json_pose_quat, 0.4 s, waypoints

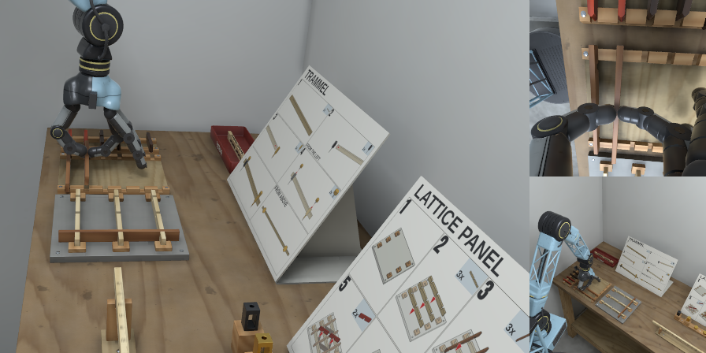R 533 -63 28, -5 1 -100, 96 -29 -5, 0, tips 0 -14 158, 30 111 168, 0 10 160, -30 109 168. Camera 115 -1386 569, 51 78 -38, 86 -50 11
{"arm": {"position": [0.533, -0.063, 0.028], "rotation": [0.020, -0.803, -0.595, 0.017], "gripper": 0.000, "thumb": [0.000, -0.014, 0.158], "index": [0.030, 0.111, 0.168], "middle": [0.000, 0.010, 0.160], "ring": [-0.030, 0.109, 0.168]}}

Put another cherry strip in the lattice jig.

{"arm": {"position": [0.530, -0.067, 0.058], "rotation": [0.019, -0.802, -0.596, 0.014], "thumb": [0.000, -0.005, 0.153], "index": [0.030, 0.100, 0.174], "middle": [0.000, -0.003, 0.153], "ring": [-0.030, 0.100, 0.174]}}
